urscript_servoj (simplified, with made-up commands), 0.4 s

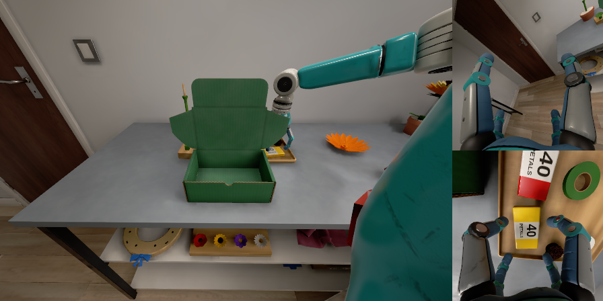R joints 13 74 -32 93 71 -71 95, 370 -532 56, 4 -1 -100, 19 -98 2, 82, tips 0 -48 123, 48 0 123, 0 48 123, -48 0 123. L joints -31 16 76 141 -68 77 -123, 201 468 369, 93 -31 -18, -30 -95 5, 126, tips 0 73 123, 73 0 123, 0 -73 123, -73 0 123. Torso joints 538. Base. Head -44 34. Camera 139 -61 351, 60 -58 -56, -69 -72 0
right: servoj([0.2354, 1.2884, -0.5608, 1.6189, 1.2470, -1.2310, 1.6618])
right: rq_move(89)
right: set_thumb([0.000, -0.048, 0.123])
right: set_index([0.048, 0.000, 0.123])
right: set_middle([0.000, 0.048, 0.123])
right: set_ring([-0.048, 0.000, 0.123])
left: servoj([-0.5357, 0.2836, 1.3334, 2.4556, -1.1818, 1.3447, -2.1416])
left: rq_move(0)
left: set_thumb([0.000, 0.073, 0.123])
left: set_index([0.073, 0.000, 0.123])
left: set_middle([0.000, -0.073, 0.123])
left: set_ring([-0.073, 0.000, 0.123])
set_torso([0.538])
set_base([0.000, 0.000, 0.0000])
set_head([-0.7665, 0.5930])

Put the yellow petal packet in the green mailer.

right: servoj([0.2294, 1.2203, -0.5922, 1.5383, 1.1990, -1.1804, 1.6285])
right: rq_move(106)
right: set_thumb([0.000, -0.043, 0.123])
right: set_index([0.043, 0.000, 0.123])
right: set_middle([0.000, 0.043, 0.123])
right: set_ring([-0.043, 0.000, 0.123])
set_base([0.000, 0.000, -0.0002])
set_head([-0.7653, 0.5929])
